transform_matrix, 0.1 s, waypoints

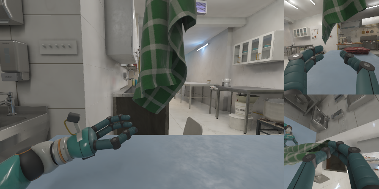R 523 -68 1503, 55 71 -44, 59 4 81, 0, tips 0 1 143, 12 0 144, -12 5 147. L 563 37 979, 28 -92 27, -94 -32 -12, 39, tips 0 29 146, 12 -28 147, -12 -27 146. Base. Head 0 7. Camera 201 0 1108, 99 0 -12, 0 -100 0
right matrix: -0.589 0.590 0.553 0.523 0.705 0.040 0.708 -0.068 0.395 0.807 -0.440 1.503; gripper: 0.000; thumb: 0.000 0.001 0.143; index: 0.012 0.000 0.144; middle: -0.012 0.005 0.147
left matrix: -0.197 -0.939 0.282 0.563 0.219 -0.322 -0.921 0.037 0.956 -0.120 0.270 0.979; gripper: 0.039; thumb: 0.000 0.029 0.146; index: 0.012 -0.028 0.147; middle: -0.012 -0.027 0.146
base: 0.000 0.000 0.000
head: 0.000 0.119

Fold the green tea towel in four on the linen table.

right matrix: -0.687 0.580 0.438 0.514 0.609 0.129 0.783 -0.074 0.397 0.805 -0.442 1.506; thumb: 0.000 0.020 0.130; index: 0.012 -0.013 0.137; middle: -0.012 -0.015 0.136
left matrix: -0.239 -0.936 0.257 0.573 0.219 -0.310 -0.925 0.029 0.946 -0.165 0.279 0.979; thumb: 0.000 0.028 0.146; middle: -0.012 -0.028 0.146
base: -0.001 0.000 0.000
head: -0.003 0.120
